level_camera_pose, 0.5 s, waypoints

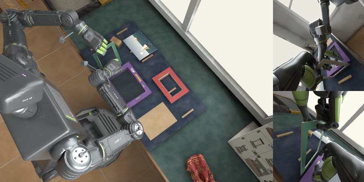R -143 970 439, -7 98 16, 61 -9 78, 19, tips 17 23 106, 17 70 108, 7 43 74, -10 40 66, -21 39 59. L -176 868 492, 45 89 -3, -58 32 75, 0, tips 18 -37 104, 20 -52 104, 6 -44 70, -10 -40 62, -21 -40 56. Base. Camera 1042, -1 95 31, 100 1 0
R464743360493598516561491578019t500500500i500500500m500500500r500500500l500500500 L456717373545589497442532575000t500500500i500500500m500500500r500500500l500500500 B500500500

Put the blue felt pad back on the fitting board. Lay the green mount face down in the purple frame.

R470734356493599509528493596019t500501500 Lt501484492i502515493m500500494r500500496l500499496
